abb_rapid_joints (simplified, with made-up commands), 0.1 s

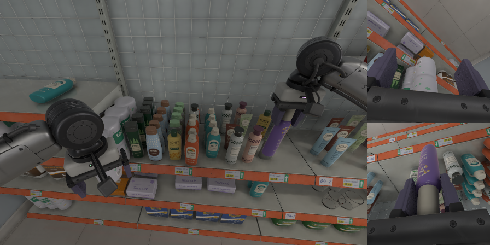R joints 144 76 -116 104 -72 113 -115, 395 -476 341, 1 -1 -100, 60 80 0, 38. L joints 105 18 -87 89 104 -98 73, 517 20 259, 0 0 -100, 0 100 0, 94. Torso joints 379. Base. Camera 235 -43 593, 69 -40 -60, -50 -87 0
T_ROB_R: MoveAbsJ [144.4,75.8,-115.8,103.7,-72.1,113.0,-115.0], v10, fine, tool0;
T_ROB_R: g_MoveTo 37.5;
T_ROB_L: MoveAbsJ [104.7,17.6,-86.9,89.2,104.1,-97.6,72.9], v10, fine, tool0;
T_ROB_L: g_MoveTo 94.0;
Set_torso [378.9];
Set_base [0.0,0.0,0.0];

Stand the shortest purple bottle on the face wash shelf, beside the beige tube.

T_ROB_R: MoveAbsJ [144.7,78.0,-115.7,108.3,-70.7,113.3,-113.2], v200, fine, tool0;
T_ROB_R: g_MoveTo 32.6;
T_ROB_L: MoveAbsJ [104.7,17.6,-86.9,89.1,104.0,-97.6,72.9], v10, fine, tool0;
Set_base [0.1,0.1,0.0];
